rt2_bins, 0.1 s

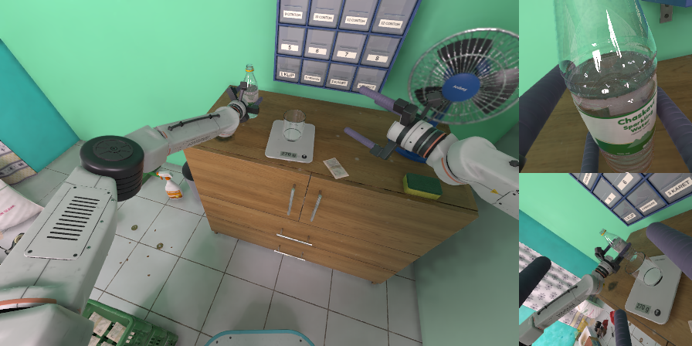R 638 -280 249, 82 57 -3, 57 -82 -6, 116. L 990 31 76, 94 -31 -17, -31 -95 0, 89. Camera 133 -3 584, 65 -1 -76, -1 -100 0

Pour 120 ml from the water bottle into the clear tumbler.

0 128 128 128 128 128 128 0 127 127 131 128 128 128 62
